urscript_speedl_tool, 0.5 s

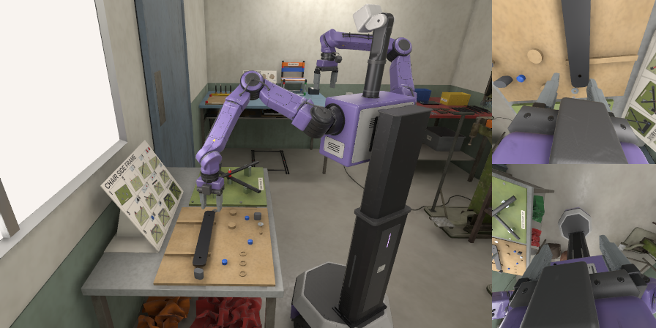R 388 238 1455, 0 100 0, 88 0 47, 94. L -130 625 969, 1 100 0, -96 0 27, 55. Base. Camera 702, 0 41 91, 100 -1 0

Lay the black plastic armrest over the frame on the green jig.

speedl(in_tool([0.000, 0.000, 0.000, 0.00, 0.00, 0.00]), a=5) # right
rq_move(0) # right
speedl(in_tool([0.098, -0.002, 0.030, 0.00, -0.01, -0.36]), a=5) # left
rq_move(106) # left
set_base([0.000, 0.000, 0.000])
